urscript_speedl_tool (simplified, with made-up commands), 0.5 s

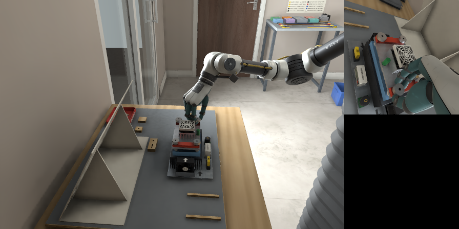R 84 513 810, 0 100 0, -76 0 -65, 18, tips 15 29 124, 24 62 125, 6 62 125, -10 40 66, -21 39 60. Base. Camera 1466, -1 52 85, 100 2 0

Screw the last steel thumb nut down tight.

speedl(in_tool([0.001, -0.001, -0.001, 0.01, 0.01, 1.18]), a=5)
rq_move(252)
set_thumb([0.002, 0.017, -0.005])
set_index([-0.001, -0.007, -0.001])
set_middle([0.000, -0.002, -0.002])
set_ring([0.000, 0.000, -0.008])
set_little([0.002, 0.001, -0.008])
set_base([0.000, 0.000, 0.000])
